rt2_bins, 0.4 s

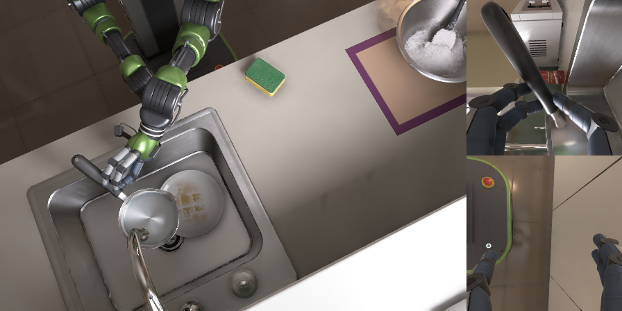R 297 -131 566, 28 36 -89, 95 5 32, 126, tips 0 -75 146, 12 74 147, -12 74 147. L 618 -391 1016, 45 -89 1, 11 5 -99, 18, tips 0 20 144, 12 -23 146, -12 -8 141. Camera 899 -234 1933, -21 12 -97, 51 86 0

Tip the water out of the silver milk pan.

0 128 128 128 128 128 128 0 128 128 128 128 128 128 128 128 128 110 119 119 122 147 126 250 128 128 128 128 128 128 128 128 128
